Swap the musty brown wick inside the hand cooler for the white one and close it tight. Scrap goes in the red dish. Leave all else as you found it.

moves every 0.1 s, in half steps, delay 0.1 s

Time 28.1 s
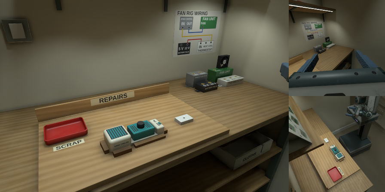C524 R585525337541506591591497459110e610449276

hold
B504500500
B515500500
B529500500
B543500500
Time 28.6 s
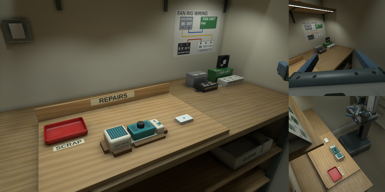C524 R582525341541506591591497459110e608449281

B553500500
B559500500
B561500500
B559500500
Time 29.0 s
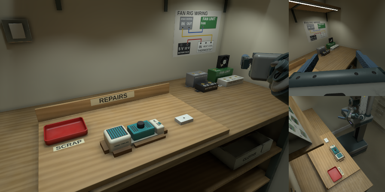C524 R573525364541506591591497459110e598449303

B553500500
B543500500
B531500500
B516500500
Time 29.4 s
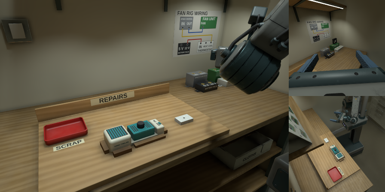C524 R566525381541507591591497459110e592449318

hold
hold
hold
hold
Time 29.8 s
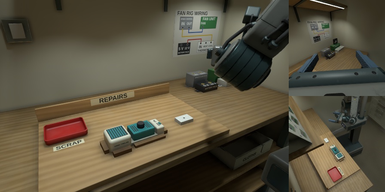C524 R565525382541506591591497459110e590449322

hold
hold
R488504501505502522460
R472510500511504547460
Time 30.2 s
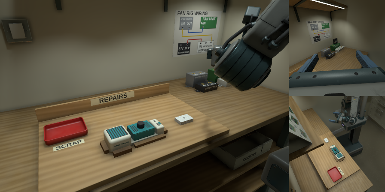C524 R564525382541507591591503458092e590449322

R454516499517510577460
R442522500518514597475
R436524500519522607500
R436524498515526609500
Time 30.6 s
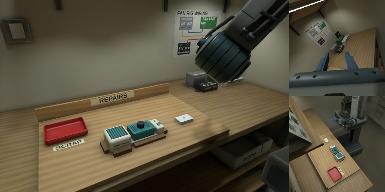C524 R553530382541522588564562454045e587451321

R436526498513532609500
R438526498509538608500e490506495
R438528498507546606500
R437528494505552602500
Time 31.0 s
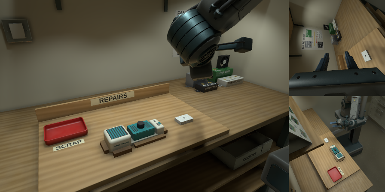C524 R541535382538544582498589453045e585452321

R437528494500558598500
R437528494498562594500
R437530494496570590500
R437530494491576585500
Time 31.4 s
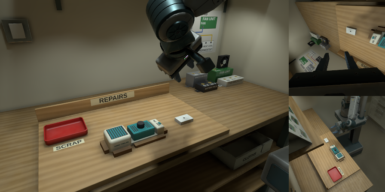C524 R526542380530571564418554479045e580455322

R437532494489582579500
R441532494489586573500
R441534492486590567500
R441536492484594561500
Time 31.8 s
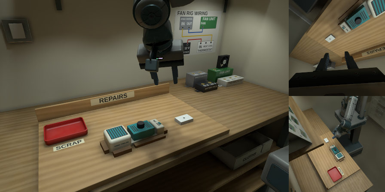C524 R512549379520589542407504536045e575459325

R443540494481600553500
R447544493481602547500
R449548491481604541500
R455550491480606533500
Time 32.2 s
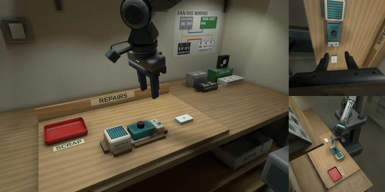C524 R501558377509598519459487590045e567465329

R464554494480608527500
R474558494481604521500
R486548495485584513500
R494534496490560507500
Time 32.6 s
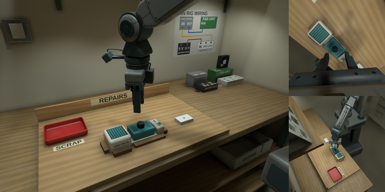C524 R494569376501600502531498595045e560472332

R498518500494532504500
R500506500498510502500
hold
hold
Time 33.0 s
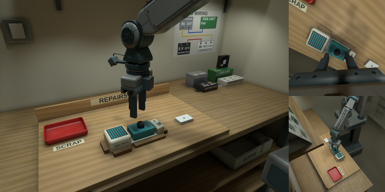C524 R494571376500600500544500590045e559473332

hold
R506512498
R510524495
R510534495
R510538495
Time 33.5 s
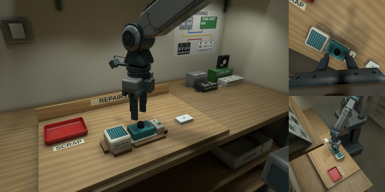C524 R495574375500600500544500590045e559473332

R506538498
R504532500
R500518500
R500506500
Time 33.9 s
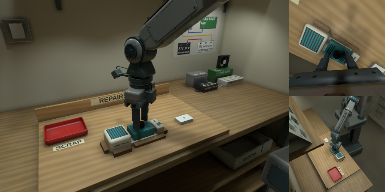C524 R496582375500600500544500590045e557476332

hold
hold
R500500500500500500460
R500500500500500500460
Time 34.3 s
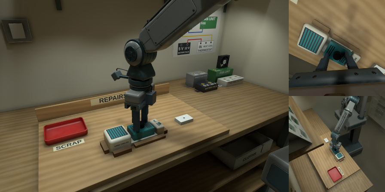C524 R496582375500600500544500590030e557476332

R500500500500500500470
hold
R502500500500498500500
R502500500500490500500
R500500500500462500500
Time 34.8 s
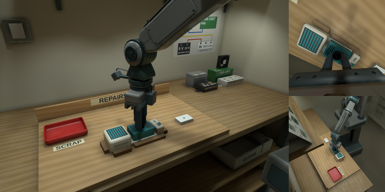C524 R496582375500600500543500590023e557476332

R500500500500420500500
R500500500500392500500
R500500500500382500500
R500498500500380500500
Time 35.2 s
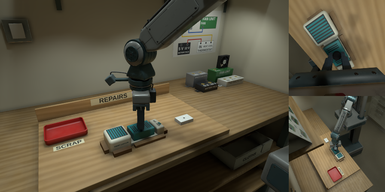C524 R496582375500600500484500599023e558474336

R500498500502380500500
R500498502502382500500
R500498500500382500500
R500500502500382500500
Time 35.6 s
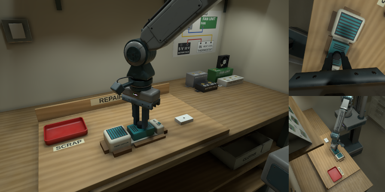C524 R496582375500600500409500542023e561472346

R500498500500382500500
R500498500500380500500
R500498500500380502500
R500498500500382502500
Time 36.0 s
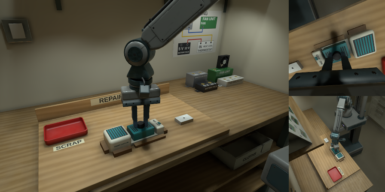C524 R496582375500600500410500457023e564471354

R500498500500382502500
R500498500502382500500
R500498500502382500500
R500498500500380500500
